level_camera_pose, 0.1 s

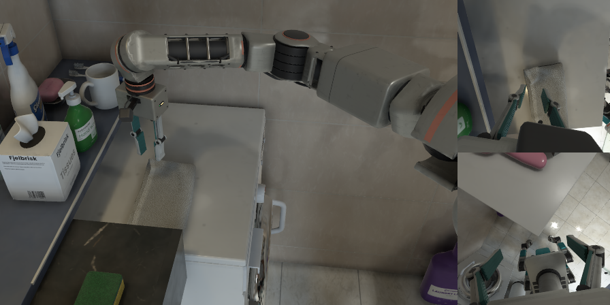R 864 697 714, 0 100 0, 61 0 -79, 144. L -195 741 903, 0 100 3, 90 1 -44, 40. Camera 1596, -1 64 77, 100 1 0
R716674429500600500561500421144 L451685476500600503590501456040

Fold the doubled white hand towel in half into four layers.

L455679462501600507596501473040
